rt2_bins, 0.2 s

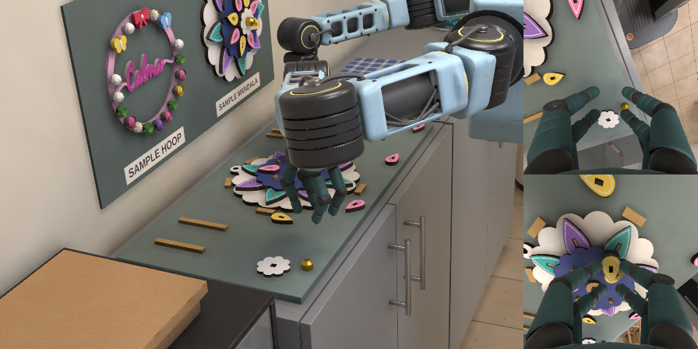R 473 -52 76, -5 10 -99, -88 -48 0, 21, tips 18 -18 131, 19 19 132, -19 15 130, -19 -13 130. L 336 219 96, 0 0 -100, -91 42 0, 29, tips 18 23 131, 19 -23 131, -19 -23 131, -19 22 131. Base. Camera -179 1299 747, 44 -78 -44, -89 -45 -9

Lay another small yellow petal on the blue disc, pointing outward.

0 108 157 126 128 129 191 240 128 128 128 128 128 128 128 128 128 128 128 128 128 128 128 128 128 128 189 128 128 128 128 128 128 128 128 128 128 128 128 128 128 128
